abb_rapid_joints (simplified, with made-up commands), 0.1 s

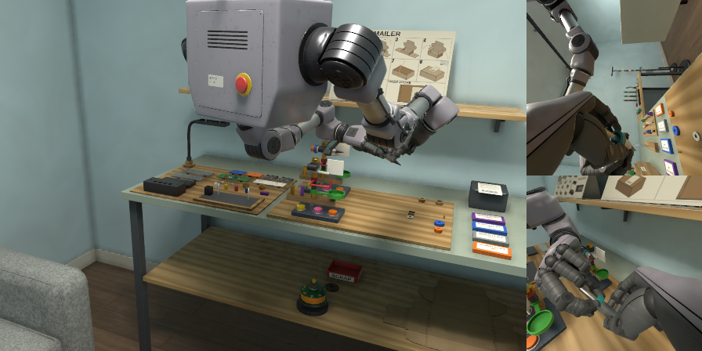R joints 51 -9 54 35 -95 -24, 616 -41 985, -44 27 -86, 65 75 -10, 11, tips 14 32 125, 22 60 125, 5 57 125, -12 43 56, -28 40 51. L joints 30 -5 78 77 -88 -125, 591 -15 997, 53 -71 -46, 60 70 -39, 18, tips 15 -28 124, 22 -62 125, 5 -61 125, -12 -43 56, -28 -40 51. Torso joints 591. Base. Camera -745 -732 1377, 69 65 -30, 69 -72 2
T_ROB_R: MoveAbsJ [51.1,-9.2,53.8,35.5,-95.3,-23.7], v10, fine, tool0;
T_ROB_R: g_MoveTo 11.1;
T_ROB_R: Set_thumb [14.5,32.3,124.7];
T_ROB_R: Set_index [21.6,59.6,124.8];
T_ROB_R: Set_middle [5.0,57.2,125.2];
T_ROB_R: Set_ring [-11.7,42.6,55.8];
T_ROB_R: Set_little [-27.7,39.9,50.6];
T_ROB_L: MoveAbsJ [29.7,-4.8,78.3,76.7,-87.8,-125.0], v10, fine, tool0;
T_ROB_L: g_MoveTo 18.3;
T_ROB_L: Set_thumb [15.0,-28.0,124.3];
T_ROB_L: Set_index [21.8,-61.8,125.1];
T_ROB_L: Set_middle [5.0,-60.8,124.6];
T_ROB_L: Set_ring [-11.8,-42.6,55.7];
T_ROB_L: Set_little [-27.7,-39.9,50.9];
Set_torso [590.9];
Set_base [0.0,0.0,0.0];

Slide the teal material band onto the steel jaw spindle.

T_ROB_R: MoveAbsJ [51.0,-9.3,54.0,35.5,-95.5,-23.6], v20, fine, tool0;
T_ROB_R: g_MoveTo 0.0;
T_ROB_R: Set_thumb [20.3,63.1,111.9];
T_ROB_R: Set_index [20.6,41.1,116.9];
T_ROB_R: Set_middle [5.0,45.2,119.2];
T_ROB_R: Set_ring [-11.6,42.2,56.2];
T_ROB_R: Set_little [-27.4,39.6,50.8];
T_ROB_L: MoveAbsJ [29.9,-5.0,77.8,76.4,-87.6,-125.2], v20, fine, tool0;
T_ROB_L: g_MoveTo 3.3;
T_ROB_L: Set_thumb [15.9,-47.0,118.4];
T_ROB_L: Set_index [21.8,-53.7,122.3];
T_ROB_L: Set_middle [5.0,-48.8,119.2];
T_ROB_L: Set_ring [-11.6,-42.1,55.7];
T_ROB_L: Set_little [-27.5,-39.9,50.9];
Set_base [-0.2,-0.1,0.0];
